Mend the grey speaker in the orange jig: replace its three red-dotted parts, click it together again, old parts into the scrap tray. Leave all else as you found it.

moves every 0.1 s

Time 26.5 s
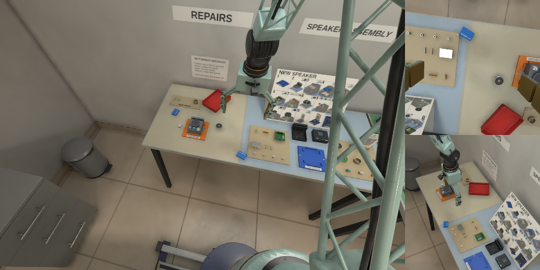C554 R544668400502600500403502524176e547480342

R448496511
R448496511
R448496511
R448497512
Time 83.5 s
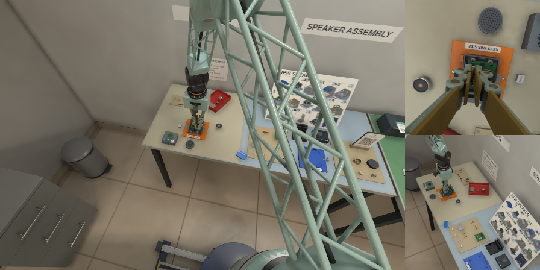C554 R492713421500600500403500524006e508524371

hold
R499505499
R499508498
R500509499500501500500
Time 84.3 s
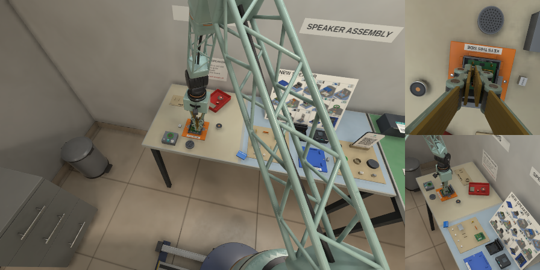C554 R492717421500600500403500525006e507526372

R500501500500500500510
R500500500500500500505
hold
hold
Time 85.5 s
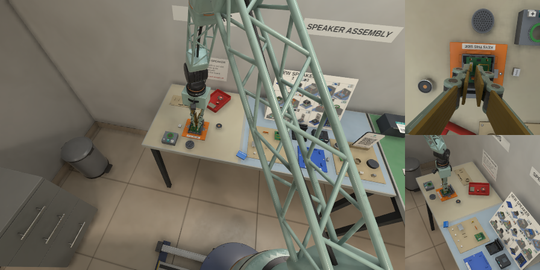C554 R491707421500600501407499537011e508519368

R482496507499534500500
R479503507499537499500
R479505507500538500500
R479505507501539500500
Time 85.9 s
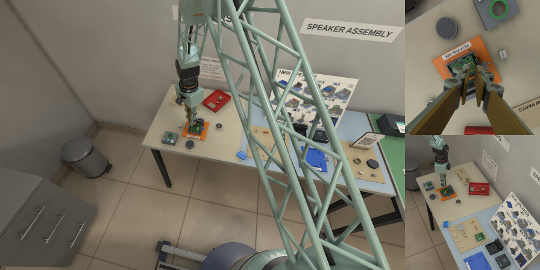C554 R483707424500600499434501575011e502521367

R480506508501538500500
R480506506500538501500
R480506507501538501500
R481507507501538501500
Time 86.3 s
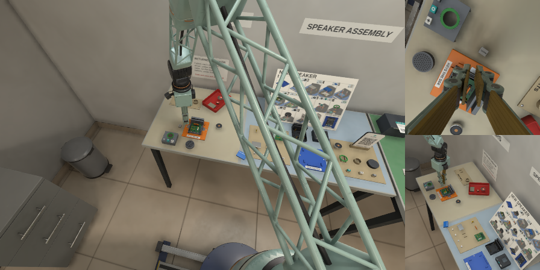C554 R473710427500600499494501600011e497526368

R482507506501532500500
R488505504500523500500
R493502502501514501500
hold
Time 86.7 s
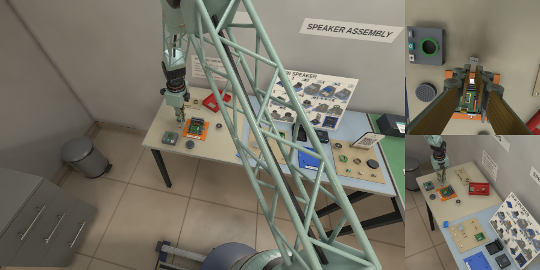C554 R468712429501600499530501596011e493530368

hold
R500500500
R500500500500500500520
R497502501
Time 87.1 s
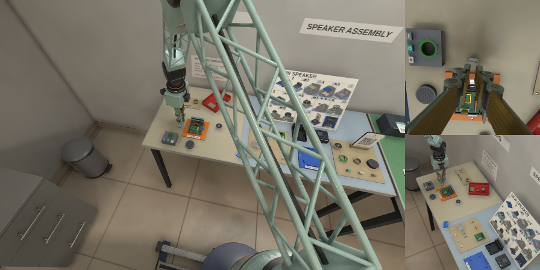C554 R468712429500600500532500595011e493529368

R492507503
R491514503
R493520502500499500500
R497521501
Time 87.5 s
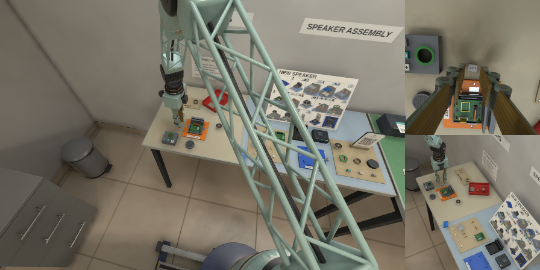C554 R465717430500600500531500595031e491535370

R499517501
R500510500
R500504500
hold
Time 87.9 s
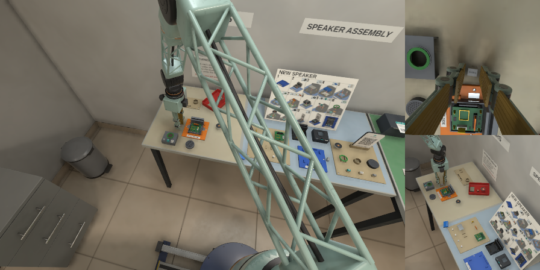C554 R465722430500600500531500595031e490539372

hold
R500500500500500500484
hold
hold
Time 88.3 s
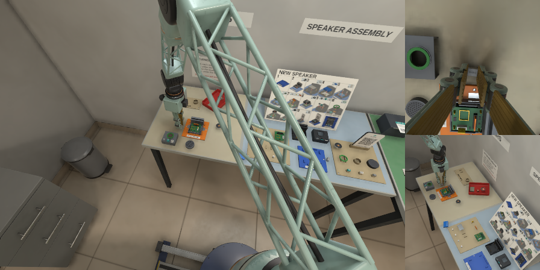C554 R465722430500600500531500595020e490539372

hold
R499497500
R499487500500500500495
R501477500500497500500
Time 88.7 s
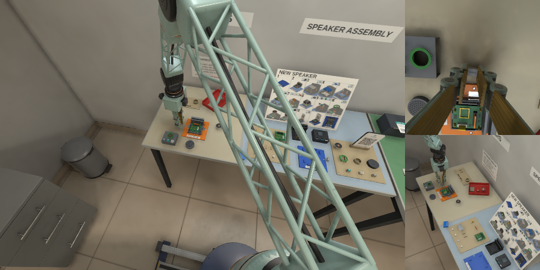C554 R464719430500600500531500595019e490537371

R505472499500485500500
R509474497499473500500
R513481495499466500500
R516490494499463499500
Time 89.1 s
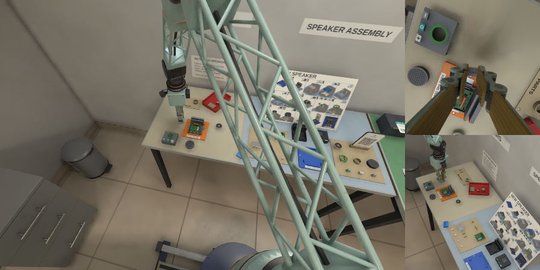C554 R469709429500600501489499599019e494527368

R518496494499462499500
R519497494499462499500
R518498493499462500500
R517499494500463500500
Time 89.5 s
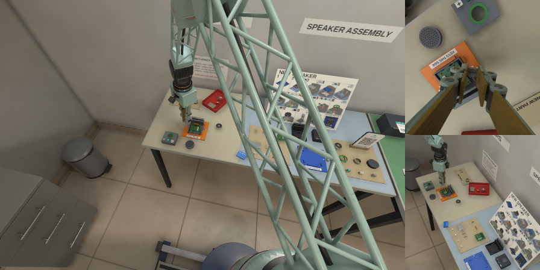C554 R476708426499600500436499577019e499524367

R518499493500463499500
R518501494499463499500
R517504494499463499500
R513510495499470499500
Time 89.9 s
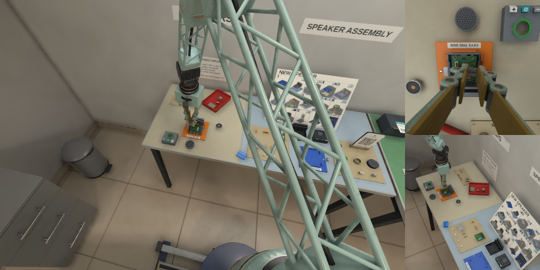C554 R484709423500600500405500531019e503522368

R507516497500485499500
R502517500
hold
R500500500500500501500
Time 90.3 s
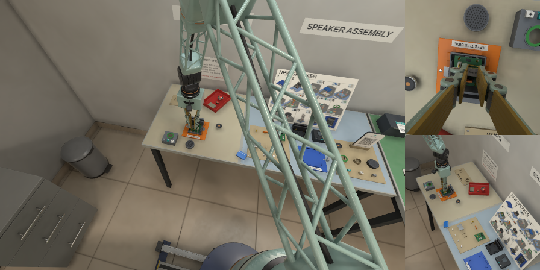C554 R485714423501600500403501524019e503526370

hold
R500501500500500500500
hold
hold
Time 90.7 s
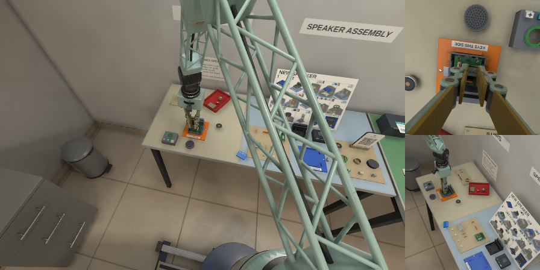C554 R485714423500600500403500524019e503526370

R500502499
R500503498
R500504499
R500504500
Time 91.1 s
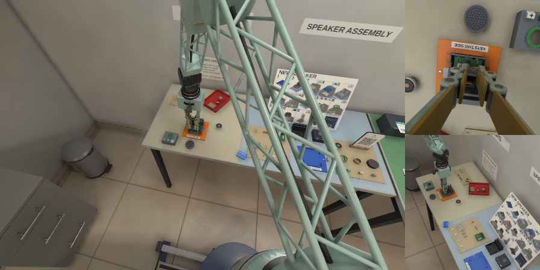C554 R485715423500600500403500524019e503526370

hold
hold
R500501500
R500499500
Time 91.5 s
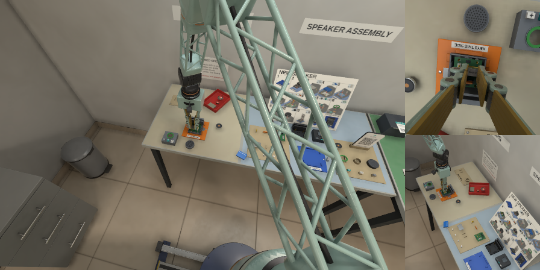C554 R485715422500600500403500524019e503526370

hold
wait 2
R500501500
R500502500
R500502501
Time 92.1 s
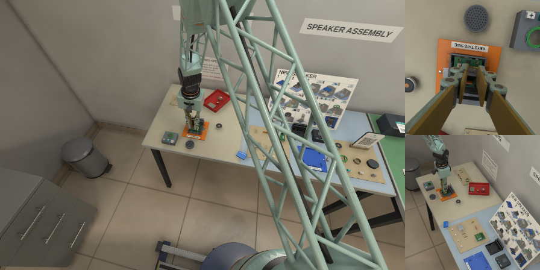C554 R485715422500600500403500524019e503526370

R500502501
R500502500
hold
hold
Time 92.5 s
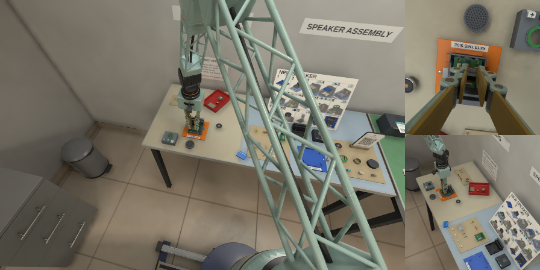C554 R485716423500600500403500524019e503527371

hold
R500500500500501500510
R500500500500501500504
hold
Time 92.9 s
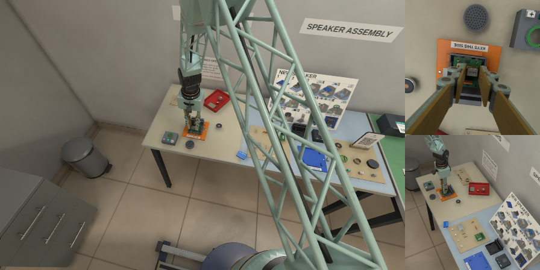C554 R485715423500600500403500525029e503527371

hold
hold
hold
R500499500
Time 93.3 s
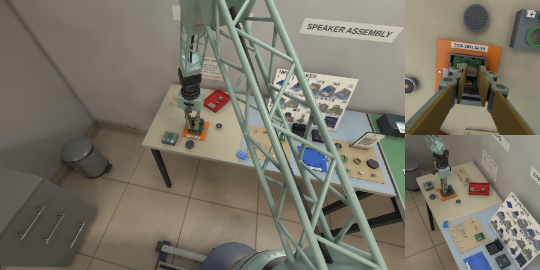C554 R485716423500600500403500525023e503527371

R500494500
R500489500
R500487500
R500489500
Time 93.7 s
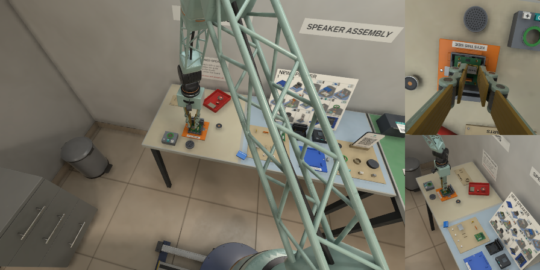C554 R485711423500600500403500525023e503524369

R500493500
hold
hold
hold
hold
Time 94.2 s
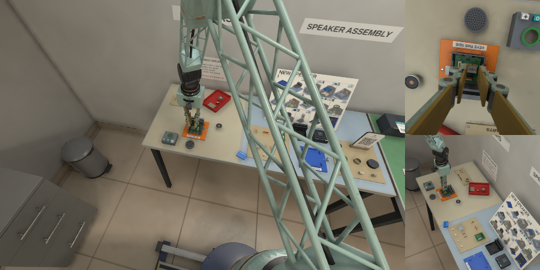C554 R485710423500600500403500525023e503522368

R492500496500499500540
R483499492500499500540
R472498486500500500540
R464498482500500500540
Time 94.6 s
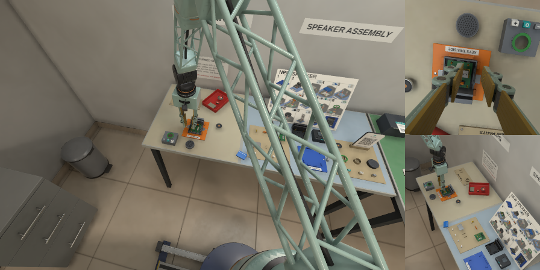C554 R480710420500600500403500524039e499522366

R459499479500500500540
R457500478500500500535
R459502479
R463504481
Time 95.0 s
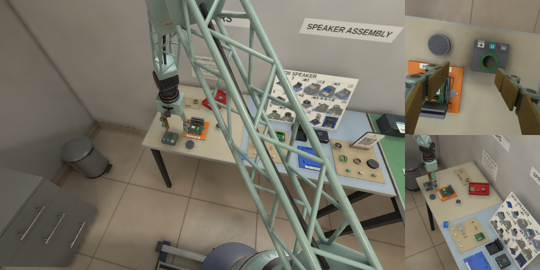C554 R460710410501600500403501524095e485521360

R474507487
R485508492
R494506497
R498502499
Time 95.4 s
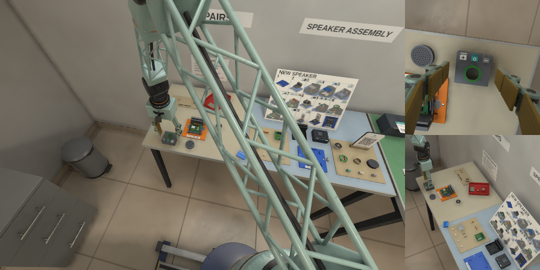C554 R452713406501600500403501524095e479524358

R500499500500499501500
hold
R500501501
R500510501
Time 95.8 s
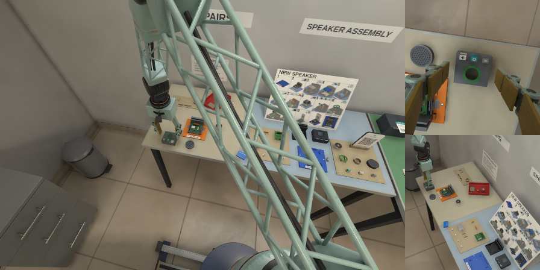C554 R452713406500600500403500523095e479524358

R500517501
R500519501
R501515500
R501508499
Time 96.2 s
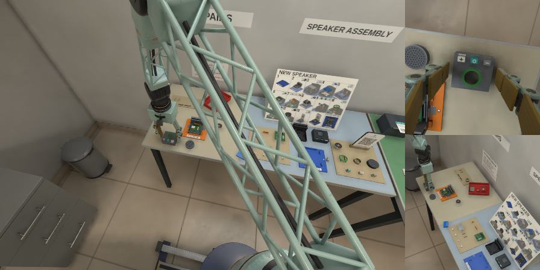C554 R452720407500600500403500523095e478530361

R500502500
R500500500
hold
hold
hold
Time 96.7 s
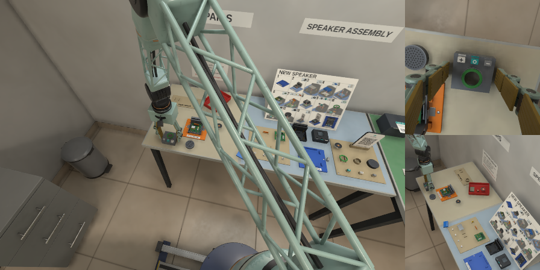C554 R452721407500600500403500523095e478530361

R500500500500500500469
hold
hold
hold
hold
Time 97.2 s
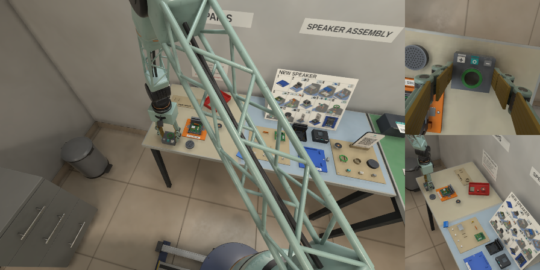C554 R452720407500600500403500523077e478530361

hold
hold
hold
R500495500
R501486500
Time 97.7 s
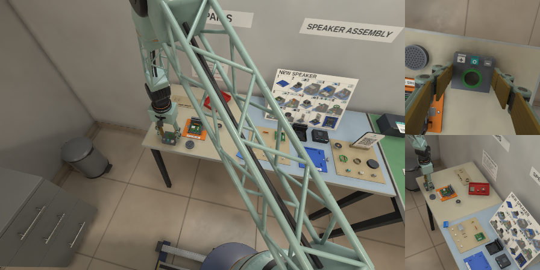C554 R452720407500600500403500523076e478529361

R508475504
R520467510
R532470515
R541479518
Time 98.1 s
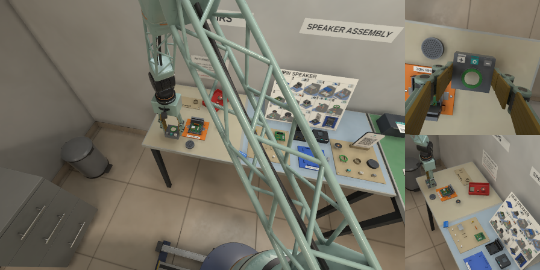C554 R460708410500600501403500523076e486520359

R546490521
R549497522
R546502521
R539507519
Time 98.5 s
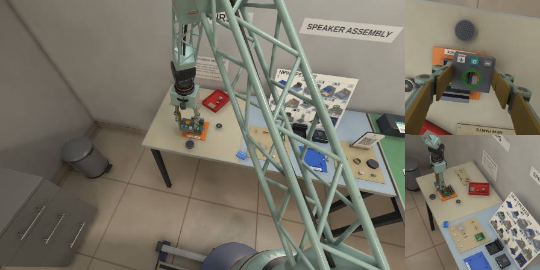C554 R478705418499600500403499523076e501518365

R528510513
R514512506
R504510502501500499500
hold
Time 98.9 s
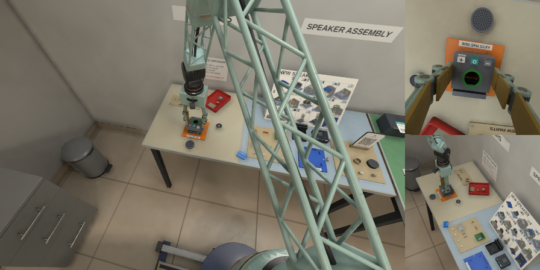C554 R488710423500600500403500523076e506522369

hold
hold
hold
R500506501
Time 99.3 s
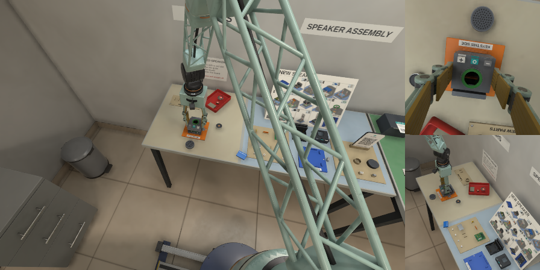C554 R488710423500600500403500523076e506522369

R500510501
R500511501
R500509501
R500509500
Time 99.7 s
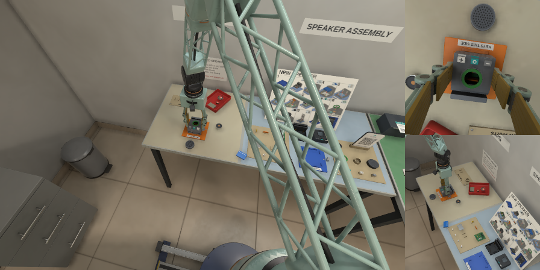C554 R488714423500600500403500523076e505525371

R500511500
R500512500
R500515500
hold
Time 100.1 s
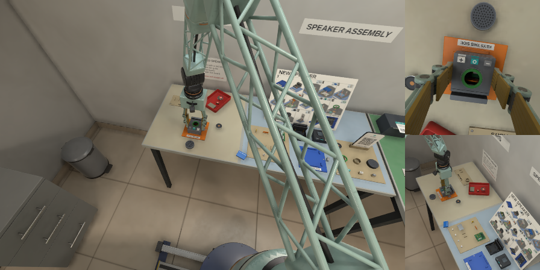C554 R488715424500600500403500523076e505526372

hold
R500509500
R500504500
R500501500
